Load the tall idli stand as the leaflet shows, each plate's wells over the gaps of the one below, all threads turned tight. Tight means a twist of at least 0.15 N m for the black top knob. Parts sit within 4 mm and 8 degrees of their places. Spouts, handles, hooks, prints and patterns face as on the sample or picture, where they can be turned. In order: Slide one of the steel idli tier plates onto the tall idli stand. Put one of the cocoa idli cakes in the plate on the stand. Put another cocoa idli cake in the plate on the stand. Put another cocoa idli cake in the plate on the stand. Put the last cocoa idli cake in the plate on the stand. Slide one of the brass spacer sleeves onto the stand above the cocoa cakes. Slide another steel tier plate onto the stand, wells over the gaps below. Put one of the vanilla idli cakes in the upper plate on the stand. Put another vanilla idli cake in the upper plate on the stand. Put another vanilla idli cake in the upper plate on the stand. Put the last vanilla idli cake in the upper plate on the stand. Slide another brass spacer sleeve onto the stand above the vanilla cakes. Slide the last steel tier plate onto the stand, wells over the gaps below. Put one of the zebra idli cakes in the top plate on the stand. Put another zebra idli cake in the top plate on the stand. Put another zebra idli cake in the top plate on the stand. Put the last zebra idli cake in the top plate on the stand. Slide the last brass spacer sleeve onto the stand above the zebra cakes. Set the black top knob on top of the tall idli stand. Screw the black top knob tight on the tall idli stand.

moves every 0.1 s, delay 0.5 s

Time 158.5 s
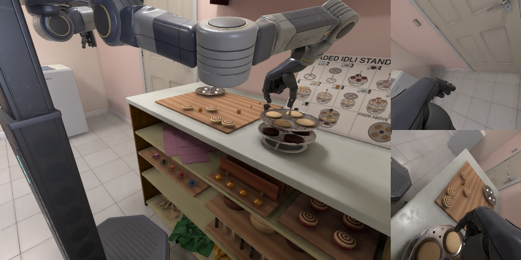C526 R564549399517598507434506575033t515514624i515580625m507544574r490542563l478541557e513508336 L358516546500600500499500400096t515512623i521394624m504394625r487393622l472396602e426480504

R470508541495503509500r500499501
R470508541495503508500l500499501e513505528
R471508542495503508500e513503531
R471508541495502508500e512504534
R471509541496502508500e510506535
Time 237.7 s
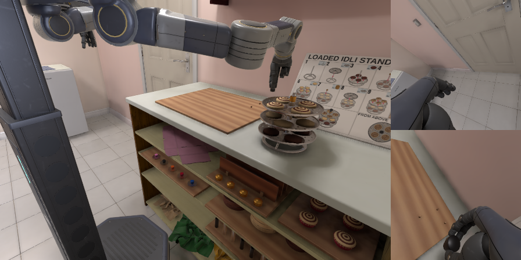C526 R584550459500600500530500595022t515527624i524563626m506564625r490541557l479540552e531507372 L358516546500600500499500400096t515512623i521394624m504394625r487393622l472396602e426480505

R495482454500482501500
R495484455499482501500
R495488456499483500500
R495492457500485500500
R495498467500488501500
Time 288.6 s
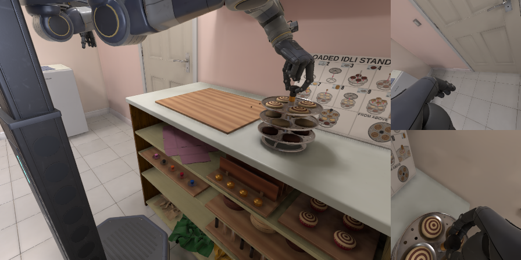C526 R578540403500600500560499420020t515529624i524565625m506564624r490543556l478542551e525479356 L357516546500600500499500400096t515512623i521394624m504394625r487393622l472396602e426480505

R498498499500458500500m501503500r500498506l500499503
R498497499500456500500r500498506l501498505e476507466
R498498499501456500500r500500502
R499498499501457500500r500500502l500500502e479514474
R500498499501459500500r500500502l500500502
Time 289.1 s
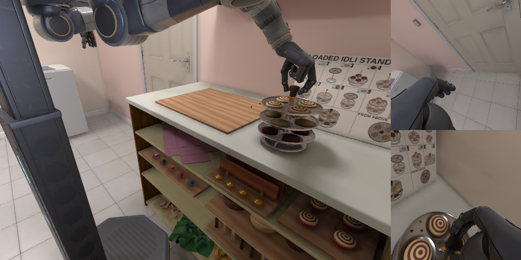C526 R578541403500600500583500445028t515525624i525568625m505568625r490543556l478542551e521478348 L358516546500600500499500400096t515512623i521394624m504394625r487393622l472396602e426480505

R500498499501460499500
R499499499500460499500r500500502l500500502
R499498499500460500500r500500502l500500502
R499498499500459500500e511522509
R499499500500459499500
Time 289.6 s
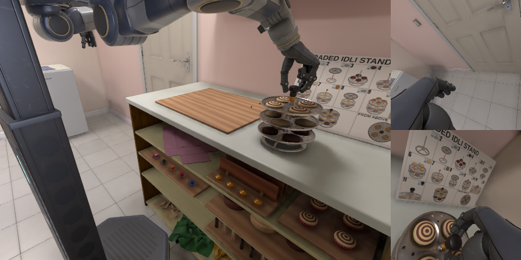C526 R578540403499600500597501523034t515522624i524571625m506571625r490541562l479539556e508483331 L358516546500600500499500400096t515512623i521394624m504394625r487393622l472396602e426480505

R498498500500461499500
R498498500500468500500
R498499500500479500500e512501514
R499499500500488499500
hold
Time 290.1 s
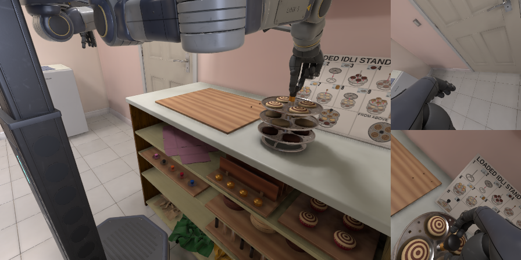C526 R578539403499600500555500583034t515522624i524571625m506571625r490541565l478539559e508496329 L358516546500600500499500400096t515512623i521394624m504394625r487393622l472396602e426480505

R498499499
hold
hold
R499500500t500504500i500496500m500496500
hold
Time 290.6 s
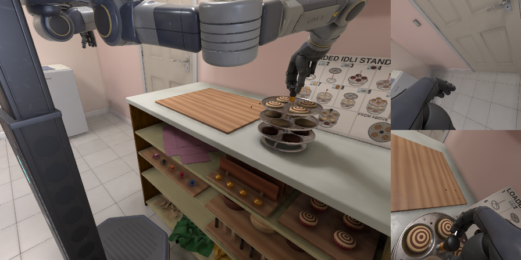C526 R578539403500600501508500600034t515522624i524571625m506571625r490541566l478539559e515500337 L358516546500600500499500400096t515512623i521394624m504394625r487393622l472396602e426480505

Ri500496500
Rt500503500i500496500m500496500
Rt500503500i500496500
Ri500501500m500496500
Rt501510498i499495499m500496499r500500499l501500499
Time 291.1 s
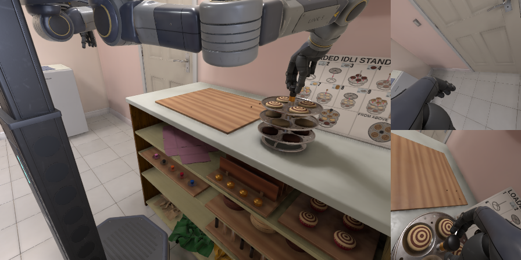C526 R578539403500600500508500600030t515524624i524569625m506569625r490541566l478539559e515500337 L358516546500600500499500400096t515512623i521394624m504394625r487393622l472396602e426480505

R498500499t502522493i498489497m499491496r500500497l501500497
R498502500500503500500t503532487i498483494m499486493
R499504500500508500500t503530488r500500497l501500497
R499504500500516500500t504531488i497483495m500485494r500500497
R499505500499524500500i497484495l500500498e488494486
R499505500499532500500r500500497l500500498
R499505499500538501500
R499505499500540501500t506531487r499501497l500501498
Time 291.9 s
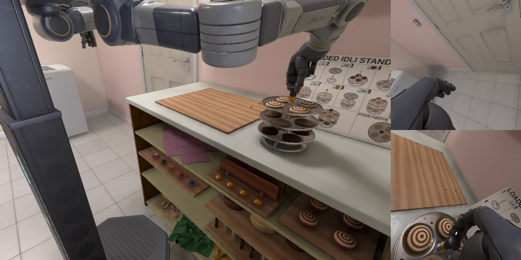C526 R578539403500600500511500599020t514529624i524565625m506564624r490541563l479539557e515501336 L358516546500600500499500400096t515512623i521394624m504394625r487393622l472396602e426480505

R499505500500539500500e492472494
R499505500500534500500e497470500
R499505500500528500500r500501498l500501499
R499505500500520500500
R499505500500512500500
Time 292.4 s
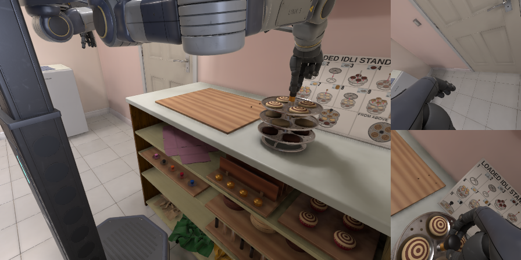C526 R578540403500600500562500579020t514529624i525564625m507565624r491540559l479539553e508496329 L357516546500600500499500400096t515512623i521394624m504394625r487393622l472396602e426480505

R499505500500506500500
hold
hold
R500505500500501501500
R499505500500504501500
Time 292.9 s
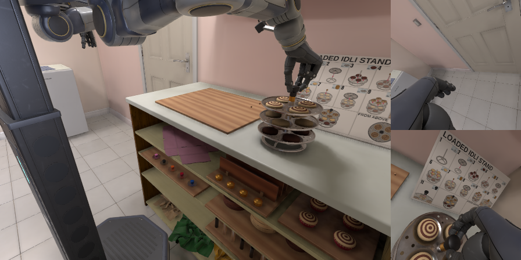C526 R578540403501600500592499538020t514529624i525564625m507565624r490542556l478541551e506484329 L357517546500600500499500400096t515512623i521394624m504394625r487393622l472396602e426480505

R499505500500508501500
R499505500500512501500t507531487r500501500l500501499
R499505500500516500500e507491509
R499505500500520500500
R499505500500524501500
R499505500500525501500
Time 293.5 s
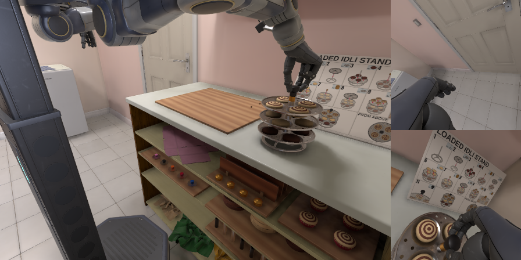C526 R578540403501600500595499533020t514529624i525564625m507565624r490542556l478541551e507483330 L357516546500600500499500400096t515512623i521394624m504394625r487393622l472396602e426480505

R499505500499524501500e515494520
R499505500499523501500
R499505500500519500500e513505515
R499505500500514500500e511514510
R499505500500509501500e508512507
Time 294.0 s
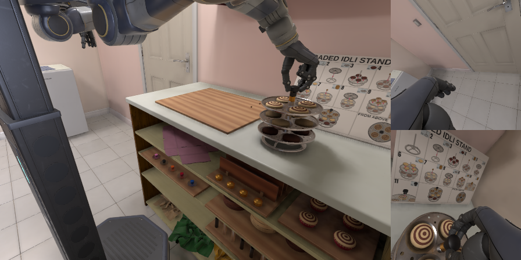C526 R578540403501600501600499500020t515529624i525564625m507564624r490543556l478542551e511478334 L357516546500600500499500400096t515512623i521394624m504394625r487393622l472396602e426480505

R500505500500506501500
hold
hold
R499505500500503501500
R499505500500506501500
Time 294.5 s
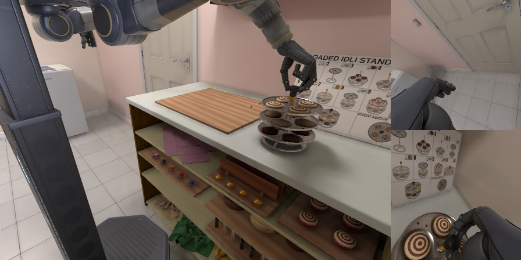C526 R578540403501600500593499464020t515529624i525564625m507564624r490543556l478542551e517479342 L357517546500600500499500400096t515512623i521394624m504394625r487393622l472396602e426480505

R500505500500510500500t507531487i496483494
R499505500500515500500
R499505500500520501500
R500505500500522501500e512502521
R500505501500520501500e510501519
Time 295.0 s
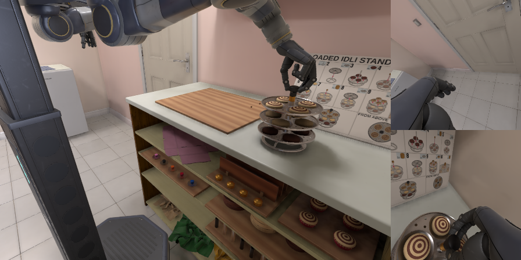C526 R578540403501600500590499457020t515529624i525564625m507564624r490543556l478542551e519480344 L357516546500600500499500400096t515512623i521394624m504394625r487393622l472396602e426480505

R500505500500518500500e508503515
R500505500501513500500
R500505500500508501500t503531488m499487495
hold
hold
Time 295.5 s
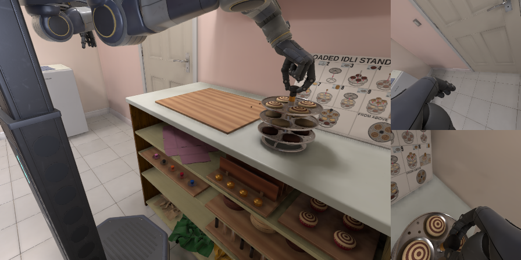C526 R578540403501600500577499436020t517529624i523565625m506564624r490543556l478542551e523480351 L357516546500600500499500400096t515512623i521394624m504394625r487393622l472396602e426480505

hold
R500505500501498500500t501517495i499491497m500493497
R500505500501496500500t501500500i500499500m500499500
R499505500500492501500t500499500i500501500m500501500
R499504500500486501500t500498500i500503500m500503500
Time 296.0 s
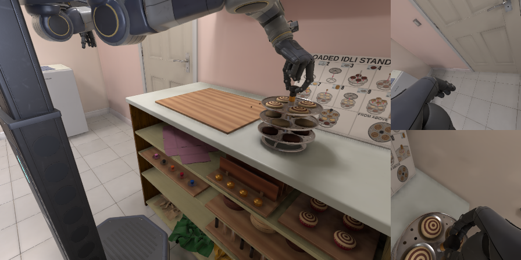C526 R578540403500600500559499419020t517529624i523565625m505564624r490543556l478542551e526481356 L357516546500600500499500400096t515512623i521394624m504394625r487393622l472396602e426480505

R499503500500477500500t499497500i500504500m500504500e490497481
R499500500501469500500t499495500i500505500m500505500r500499502l500499501
R498497499501462500500t498496500i500503500m501505501r500499504l501497503
R498497499500457500500t498498500m501503501l500498504e477503465
R499498499500456499500i501500500r500499506l500500505
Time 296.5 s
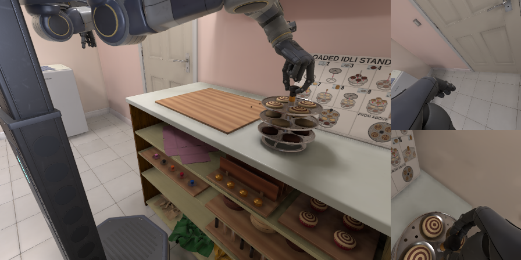C526 R578540403500600500566500425024t518526624i523567625m505565624r490543556l478542551e525481354 L358516546500600500499500400096t515512623i521394624m504394625r487393622l472396602e426480505

R499498499501456499500l501499505e476510470
R499499500501457500500r500499505l501499504
R500498500500459500500r500500502e485512483
R499498499500460500500r500500502l500500501
R499497499501461500500l500500501e496521494
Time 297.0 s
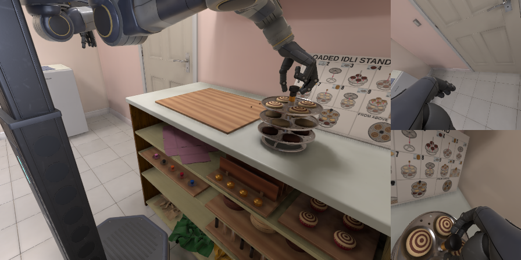C526 R578540403500600499598500482034t516522624i523571625m506571625r490542560l478540554e516481340 L358516546500600500499500400096t515512623i521394624m504394625r487393622l472396602e426480505

R499498499500460500500
R499498499500458499500
R499499500500459499500e516522515
R499499500500462500500
R498499500500468500500
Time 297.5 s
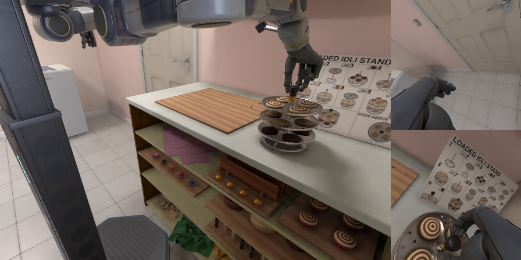C526 R578540403499600500582501557034t515522624i524571625m506571625r490541566l479539559e506488328 L358516546500600500499500400096t515512623i521394624m504394625r487393622l472396602e426480505

R498499500500478499500e511501513
R498498499500488499500
R498499499
hold
hold
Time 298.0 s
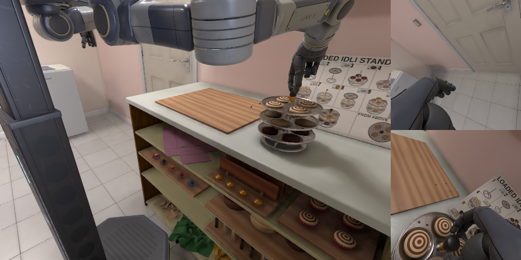C526 R578539403499600500523500597034t515522624i524571625m506571625r490541566l479539560e512499333 L358516546500600500499500400096t515512623i521394624m504394625r487393622l472396602e426480505

hold
Rt500504500i500495500m500495500
R499500499
Rt500504500i500495500m500495500
Rt500503500i500495500m500495500
Rt500503500i500499500m500495500
Rt500499500i499499499m500499499
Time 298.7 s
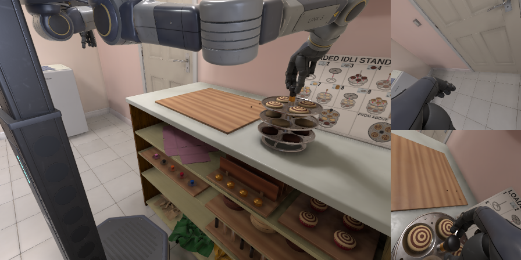C526 R578539403500600500508500600034t515522624i524571625m506571625r490541566l479539560e515500337 L358516546500600500499500400096t515512623i521394624m504394625r487393622l472396602e426480505

Rt501512497i499493498m500494497r500500498l500500499
Rt502524492i498487496m500489495r500500497l501500497
R499501499500504500500t503532488i498483495m499484493
R499503500500508500500r500500497l501501497
R499504499500516500500t503531488i497483494m499484493r500500497
R499504499500524500500r500500497l500500498e488496486
R499505499499532500500r500500497l500500498e484491483
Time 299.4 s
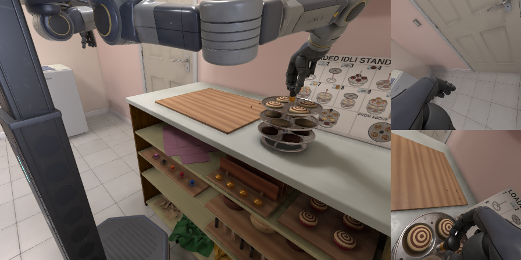C526 R578539403500600500508500600023t515527624i524565625m506565625r490541566l478539559e515500337 L358516546500600500499500400096t515512623i521394624m504394625r487393622l472396602e426480505

R499505499499537500500e486483485
R499505499500539500500r500501497l500501498e488476489
R499505499500539500500
R499505499500534500500
R499504499500528500500r499501498l500501499
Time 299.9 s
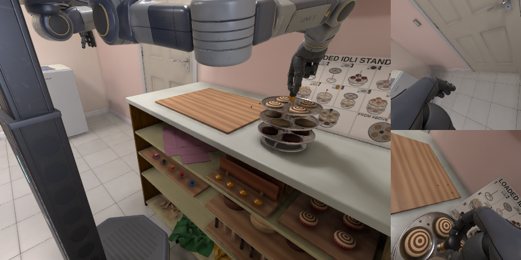C526 R578540403500600501530500595020t515528624i524564625m505564625r490541561l479540555e511499332 L357517546500600500499500400096t515512623i521394624m504394625r487393622l472396602e426480505

R499504499500520501500
R500504499500513501500
R499504499500506500500e502494503
hold
hold
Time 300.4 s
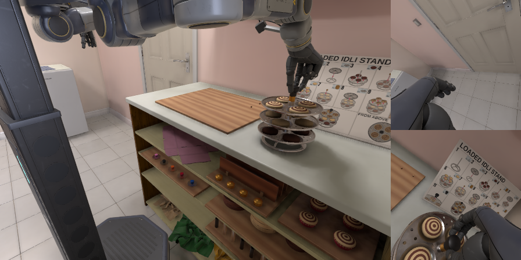C526 R578540403501600500584500554020t514528624i524564625m505564625r490541558l479540552e506487328 L357516546500600500499500400096t515512623i521394624m504394625r487393622l472396602e426480505

Rt506531487r500501499l500501499
hold
R499504499500502501500
R499504499500504501500
R499504499500508500500
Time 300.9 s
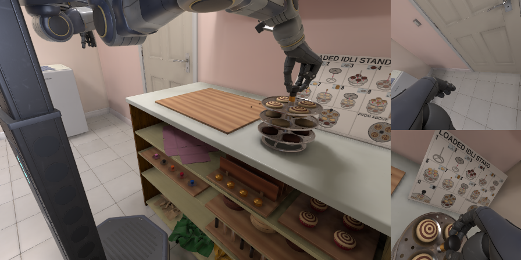C526 R578540403501600500593499536020t514528624i524563625m505564625r490542556l478541551e507482330 L358516546500600500499500400096t515512623i521394624m504394625r487393622l472396602e426480505

R499504499500512500500
R499504500499517501500
R499504500499521501500
R499504500500523500500e512491515
R499504499500525500500e513491517
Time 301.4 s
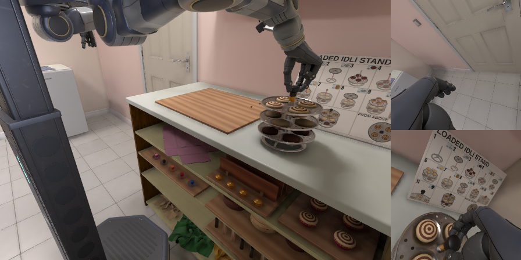C526 R578540403500600501594500533020t515528624i524564625m505563625r490543555l478542551e507482330 L358516546500600500499500400096t515512623i521394624m504394625r487393622l472396602e426480505

R499504500500525501500e515499518
R499504500500523501500e516511516
R499504500500519500500e514512514
R499504500500514500500
R499504500500509501500
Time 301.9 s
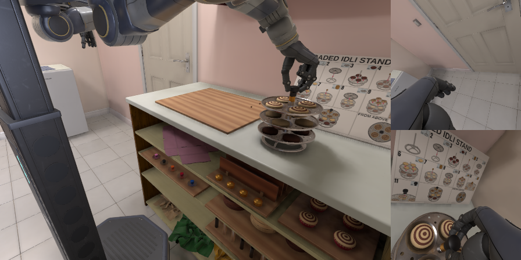C526 R578540403501600500600499501020t515528623i524564625m505563625r490543555l478542551e511478335 L358516546500600500499500400096t515512623i521394624m504394625r487393622l472396602e426480505

R499504500499506501500
hold
hold
R499504499500503501500
R499504499500506501500
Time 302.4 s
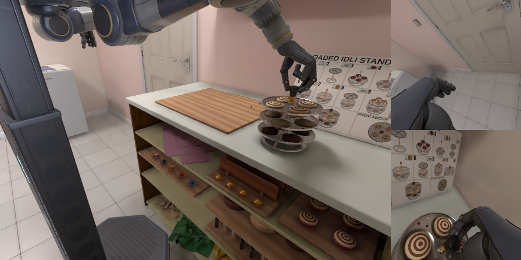C526 R578540403501600501594499466020t514528623i524563625m505564625r490543555l478542551e517479342 L358516546500600500499500400096t515512623i521394624m504394625r487393622l472396602e426480505

R499504500500511500500
R499504500500515500500
R499504500500519501500e511502518
R499504500500522501500e511500520
R499504500500521501500
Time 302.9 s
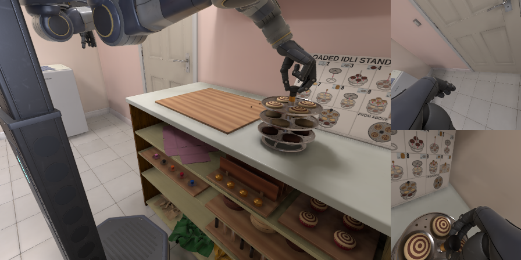C526 R578540403500600500591500458020t514528623i524564625m505564625r490543555l478542551e519479344 L358516546500600500499500400096t515512623i521394624m504394625r487393622l472396602e426480505

R499504500500518500500
R499504500500513500500
R499504499500508501500
R499504499500504501500t508531488m500485494
hold
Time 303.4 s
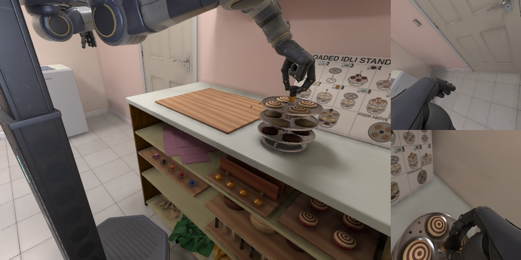C526 R578540403500600500577500436020t514528623i524563625m505564625r490543555l478542551e523479351 L358516546500600500499500400096t515512623i521394624m504394625r487393622l472396602e426480505

hold
R499504500500499501500t504517495i498492497m500492497
R499504500500496501500t499500500i500499500m500499500
R499504500500492500500t500499500i500501500m500501500
R499504500500487500500t500498500i500502500m500502500
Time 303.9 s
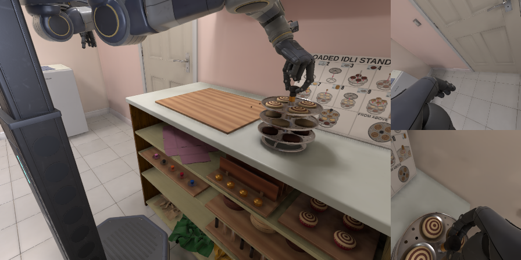C526 R578540403501600500559499419020t513528623i524563625m505564625r490543555l478542551e526480356 L358516546500600500499500400096t515512623i521394624m504394625r487393622l472396602e426480505

R498503500501478501500t500497500i500504500m500504500e491497483
R498500499501468501500t501495500i500506500m500505500r500499502l500499501
R498497498500458500500t501496500m500505500r500498506l501497503e478499464
R498497499500452499500t501498500m500503500r500499504l501498506
R498497499501451499500m501501500r500497504l501499504e473508464
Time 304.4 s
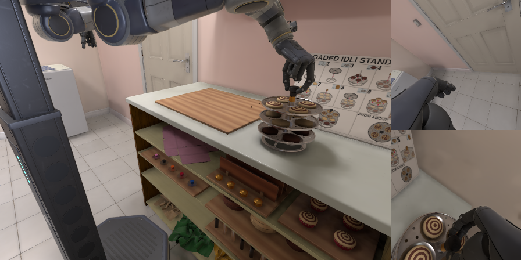C526 R578540403501600499564499423023t513526624i524564625m506565625r490543555l478542551e525480354 L358516546500600500499500400096t515512623i521394624m504394625r487393622l472396602e426480505

R499498499501453500500t501501501r500499505e476506472
R499498500501456500500l500500502
R500498500501459500500r500501503e487517484
R500498499501460499500l500500502
R500497499500460499500r500500501l500500502
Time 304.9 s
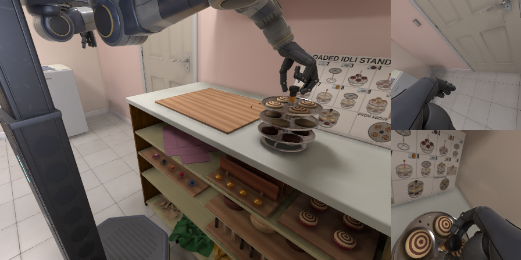C526 R578541403500600499597500478035t514521624i524571625m506572625r490541560l478540554e515481339 L358516546500600500499500400096t515512623i521394624m504394625r487393622l472396602e426480505

R499498499500460499500e507538505
R499498500500460500500e513540513
R498500500500462500500l501499501
R498499500500469500500
R499498500500479499500
